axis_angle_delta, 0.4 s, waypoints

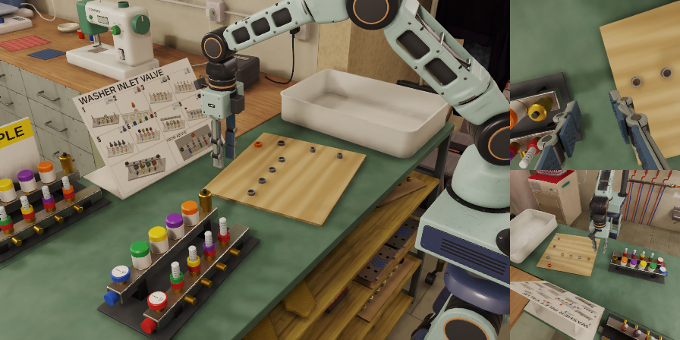R 591 194 171, 2 1 -100, 17 -99 0, 42. Base. Camera -136 960 765, 54 -66 -52, -78 -63 -1

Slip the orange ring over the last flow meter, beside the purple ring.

position: 8.3 -13.0 0.0; rotation: 0.03 -1.00 0.06 1.7
base: 0.0 0.0 0.0
